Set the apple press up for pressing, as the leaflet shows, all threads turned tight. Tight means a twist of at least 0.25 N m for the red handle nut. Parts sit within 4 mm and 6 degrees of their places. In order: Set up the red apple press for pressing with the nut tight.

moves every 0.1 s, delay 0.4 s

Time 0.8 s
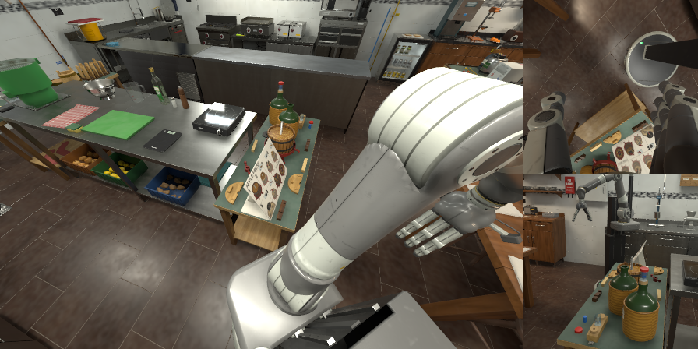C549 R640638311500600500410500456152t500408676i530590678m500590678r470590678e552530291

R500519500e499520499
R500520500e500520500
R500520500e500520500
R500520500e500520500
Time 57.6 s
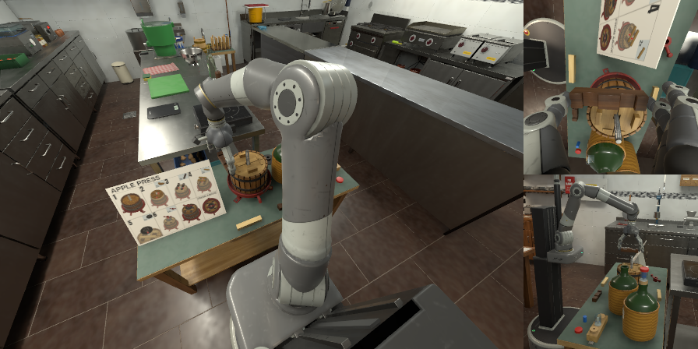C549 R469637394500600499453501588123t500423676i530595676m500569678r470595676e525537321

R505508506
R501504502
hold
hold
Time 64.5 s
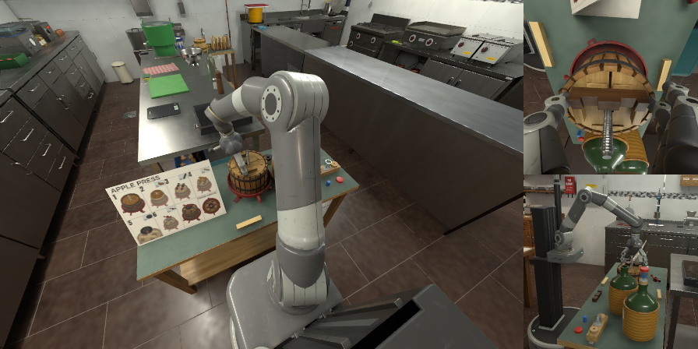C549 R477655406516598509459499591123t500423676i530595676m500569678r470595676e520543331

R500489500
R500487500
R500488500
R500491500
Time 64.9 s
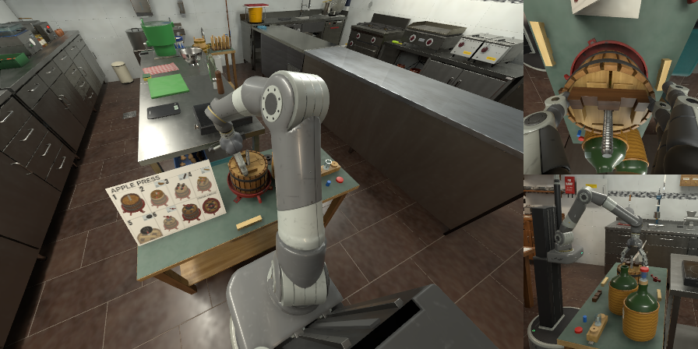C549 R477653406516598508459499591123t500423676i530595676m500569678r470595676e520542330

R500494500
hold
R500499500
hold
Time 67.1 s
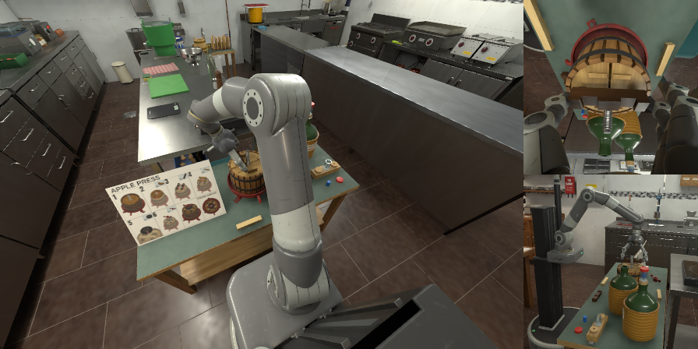C549 R477648406536592517458499591123t500423676i530595676m500569678r470595676e512542328

R502509501
R502509501
R501509500
R500509500
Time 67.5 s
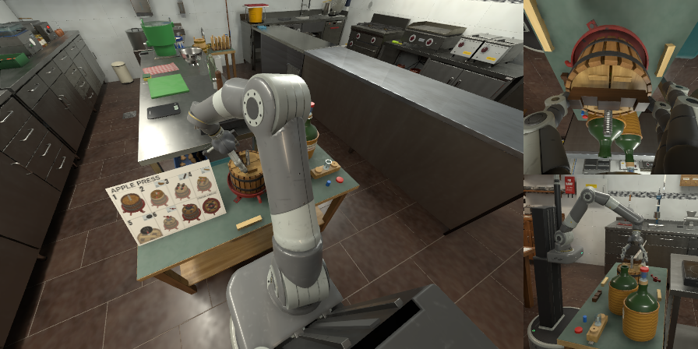C549 R476650406536592517458499591123t500423676i530595676m500569678r470595676e512543329

R500507500
R500504500
hold
hold
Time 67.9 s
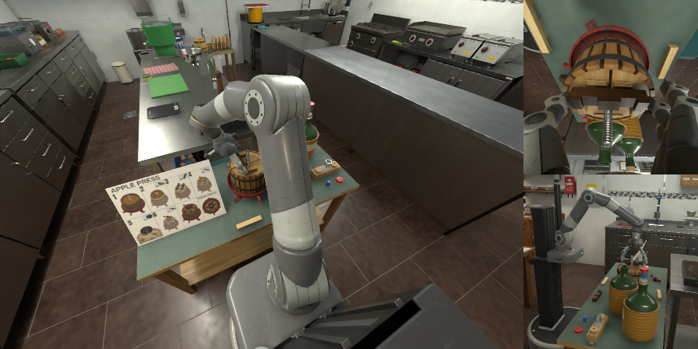C549 R477654406536592517458499591123t500423676i530595676m500569678r470595676e512544331

Rt500512502m500482501
Rt500500501m500500501
Rt500498500m500501500
R500500499t500499500
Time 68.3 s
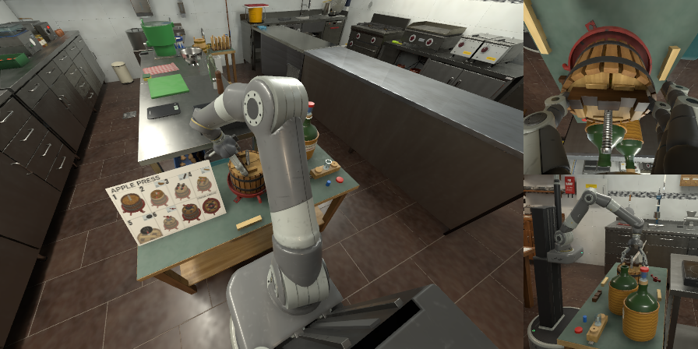C549 R477655406536592516458500591123t500422676i530595676m500569678r470595676e511545331

R500496500t500499500m500501500
R501491500t500498500m500502500
R502484499t500493501i500513493m500513500r500513493
R504481499500501500500t500492500i500517491m500512500r500517491
R513479497500503501500t500496500i500517490m500507500r500521487
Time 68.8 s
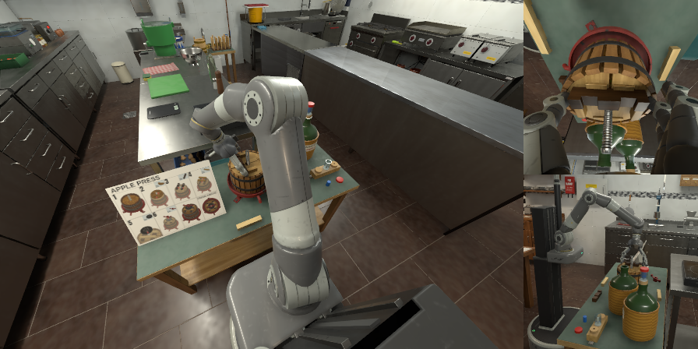C549 R477655406536592516458500591128t500420676i530595676m500571678r470595676e511544331

R523478493499505501500t500501500i500515490r500517488
R536478488499511503500i500513490
R544480485498517504500t500501500r500507495
R549485483498523505500i500505495r500504497
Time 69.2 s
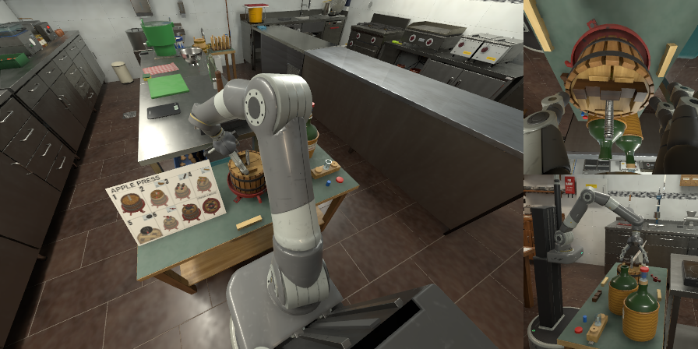C549 R478648406536592517459499591147t500413676i530608669m500583678r470608669e514541327

R549492481498527507500i500503498
R548500480499530508500
R545508480500531508500r500502498
R542516480501531507500
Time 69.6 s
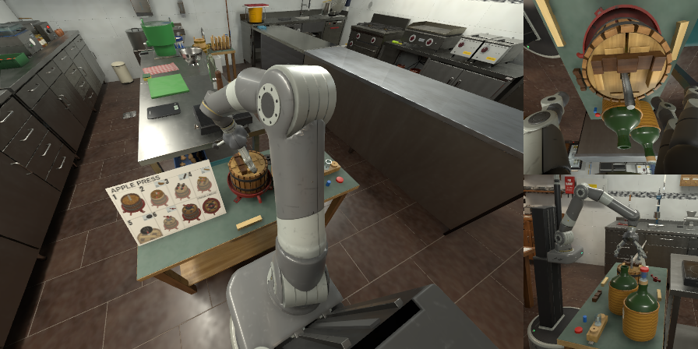C549 R495639400533594508478499598146t500414676i530622659m500584678r470624658e521535316

R538522480502531507500
R534528482503531507500
R531534483504531507500
R528540485505530506500
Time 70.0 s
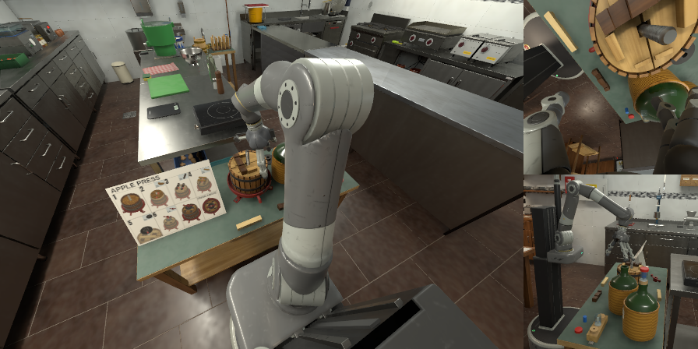C549 R515641391522597495524499597146t500414676i530625657m500583678r470622659e527531308

R526544487505529505500
R523548490505526505500e514505514
R519552493505521504500e516508520
R516551495504514502500e514512526
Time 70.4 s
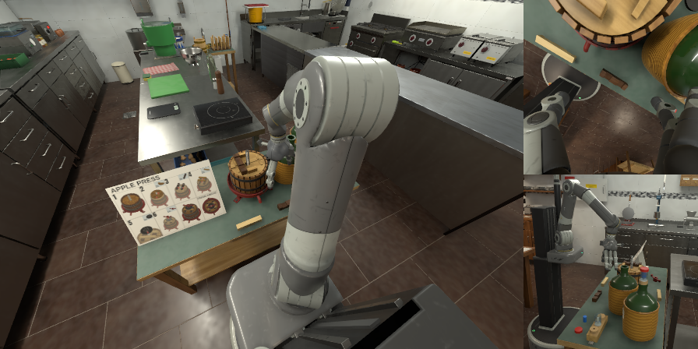C549 R529654383509599493566500575146t500414676i530625657m500583678r470622659e532531307

R513547498503508500500e511514529
R509539500502504500500
R505530501
R502520501
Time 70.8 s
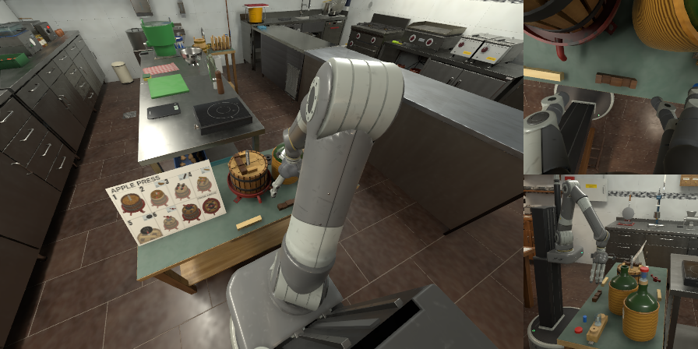C549 R539676379500600498589501546146t500414676i530625657m500583678r470622659e538535316

R500512501
R500505500
hold
hold
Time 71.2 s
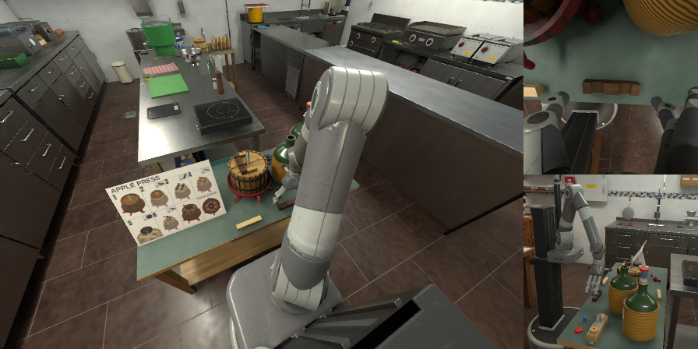C549 R542691379499600499591501541146t500414676i530625657m500583678r470622659e541540325

hold
R500504500
R501509500
R501515500
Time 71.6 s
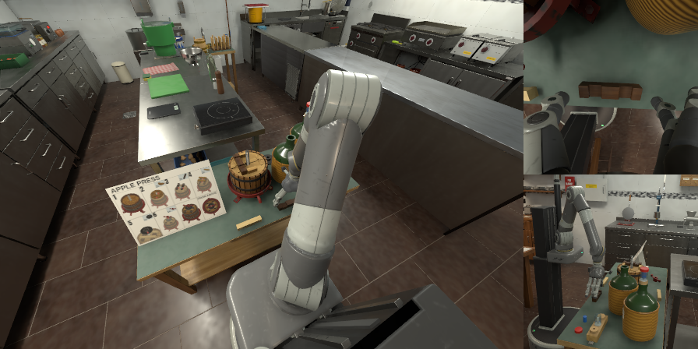C549 R542694379500600500591500541146t500414676i530625657m500583678r470622659e541541327

R500518500
R500515500
R500511500t500504500m500497500
Rt500512500m500489500
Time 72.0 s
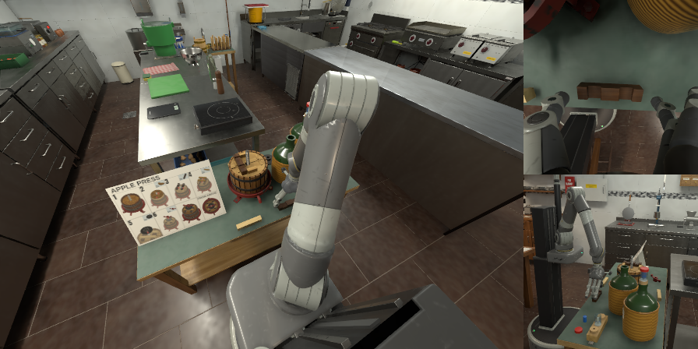C549 R543697379500600500591500542146t500414676i530625657m500583678r470622659e541542329

Rm500489500
R500500500t500501501m500498501r500502498
Rt500508502i500497503m500484503r500499500
Rt500521503i500493506m500466502r500496503
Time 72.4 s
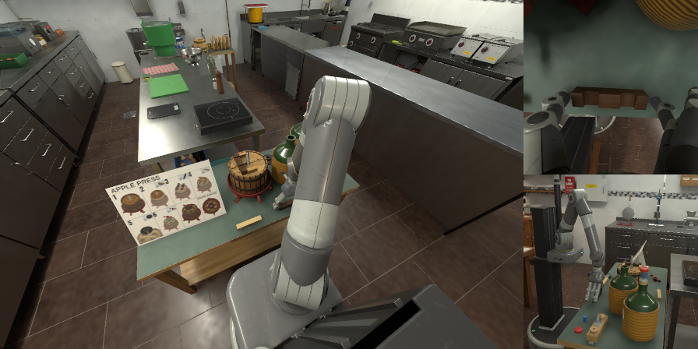C549 R543703379500600500591500542136t500419676i530625657m500579679r470622659e542546334

Rt500530502i500493506m500455499r500494505
Ri500492506r500495504
Rt500530501i500492506m500455498r500496503
Ri500492506r500496503
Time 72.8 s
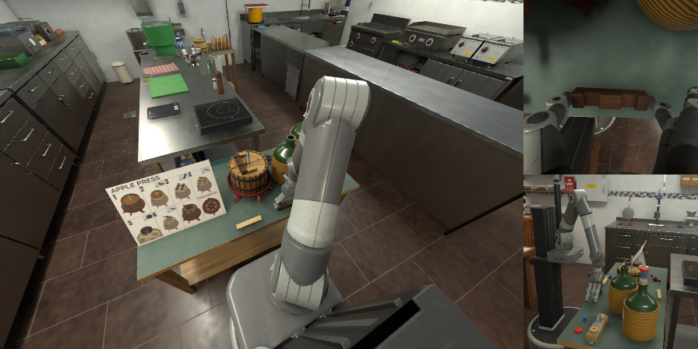C549 R543703379500600500591500542124t500424677i530622660m500572680r470617663e542546334

R500499500i500492505r500496503
R500494500t500529501i500492505
R499489500
R497481499500499499500t500528501i500493504m500456498
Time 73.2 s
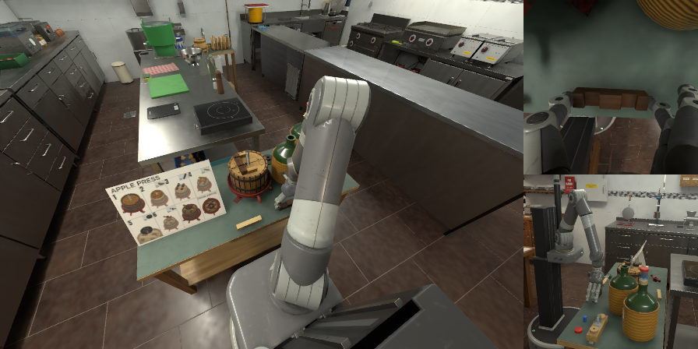C549 R543703379500600500591500542123t500425677i530612667m500572680r470611668e542546334

R495473498500497499500
R492462496500492500500t500527501m500458498
R491454493500486501500t500526502i500497501m500459499
R490448493500479500500t500525502
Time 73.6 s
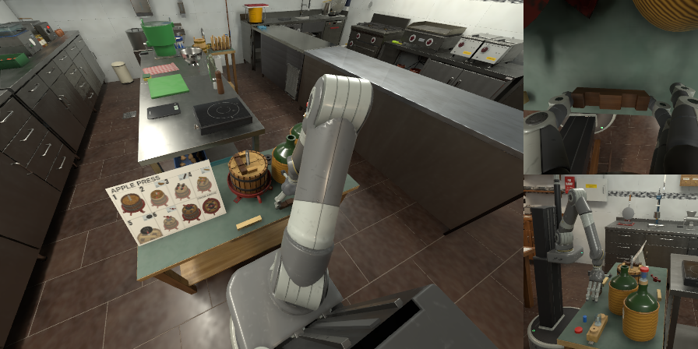C549 R542700379500600500591500542123t500425677i530605672m500572680r470609670e541545333

R487446495499473500500i500497501m500459499
R484449501499469500500t500528501i500496501m500456498
R481454508499467500500t500529501m500455498
R476461516499466500500
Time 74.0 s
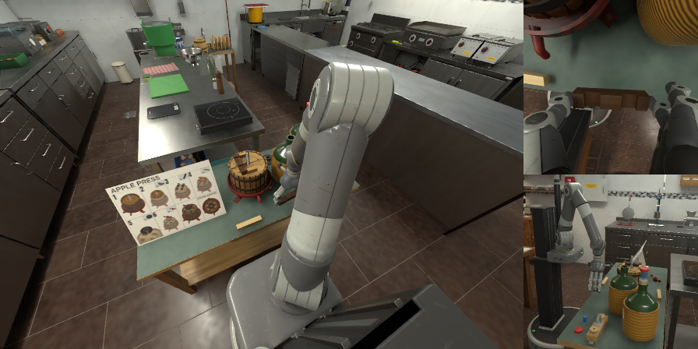C549 R538679377500600501580499560123t500425677i530598675m500572679r470609670e537534314

R471466523499465500500
R469473529499465500500e503504512
R468479532499466501500
R467484536499468501500
